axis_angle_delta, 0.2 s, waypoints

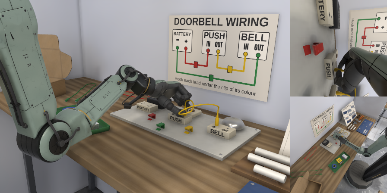R 651 -61 50, 24 -76 -61, 97 19 15, 0, tips 21 44 128, 25 67 130, 8 53 80, -13 49 72. Camera -110 -547 377, 71 65 -29, 67 -74 0

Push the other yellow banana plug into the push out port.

position: 0.2 0.0 -0.4; rotation: 0.02 -0.02 1.00 12.0; thumb: 0.4 1.9 -1.2; index: 0.5 -2.0 -1.2; middle: 0.0 0.0 -0.3; ring: 0.0 0.1 -0.3
